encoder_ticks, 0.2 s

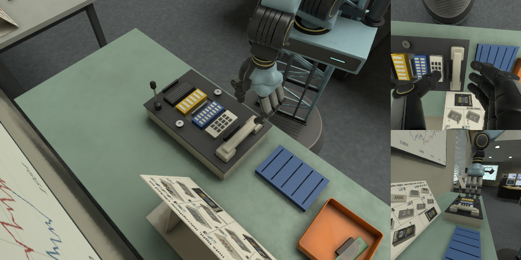R joints 14 12 12 121 -3 46 -76, 574 -29 220, 1 0 -100, 25 97 1, 64, tips 0 -46 176, 30 41 178, 0 41 178, -30 41 178. Torso joints 482. Base. Camera 1115 102 899, -46 -30 -84, -50 87 -3
2212,2188,2187,3426,2010,2575,1185,64,0,-46,176,30,41,178,0,41,178,-30,41,178,482,0,0,2048

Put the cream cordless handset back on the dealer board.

2215,2163,2189,3436,2019,2597,1178,72,0,-49,176,30,45,178,0,45,178,-30,45,178,482,0,0,2048
